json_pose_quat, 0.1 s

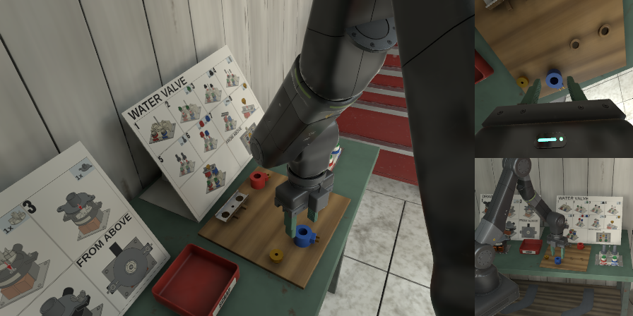R 501 -75 60, 0 0 -100, 19 -98 0, 53. Camera 137 208 596, 73 -30 -62, -44 -90 -7
{"arm": {"position": [0.501, -0.075, 0.060], "rotation": [0.001, -0.995, -0.097, -0.002], "gripper": 0.053}}

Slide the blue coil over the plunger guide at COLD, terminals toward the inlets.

{"arm": {"position": [0.501, -0.075, 0.058], "rotation": [0.001, -0.995, -0.101, -0.002]}}
